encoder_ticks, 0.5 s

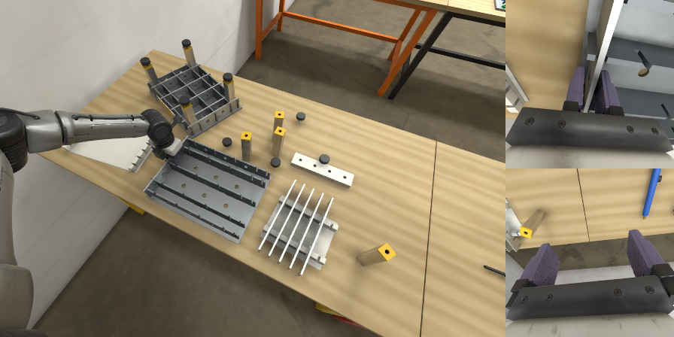R joints -32 127 15 102 119 -64 20, 480 -450 310, 0 0 -100, 0 -100 0, 94. L joints 86 60 -121 85 91 -55 23, 504 456 40, 0 0 -100, -5 -100 0, 18. Torso joints 375. Base. Head 23 60. Camera 221 26 707, 46 19 -87, 39 -92 0
1679,3497,2216,3203,3399,1323,2278,94,3022,2726,668,3016,3081,1423,2307,18,375,0,0,2048,2310,2733

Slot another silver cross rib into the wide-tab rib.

1678,3497,2216,3203,3400,1324,2278,94,3062,2752,681,3057,3077,1374,2318,18,375,0,0,2048,2309,2733
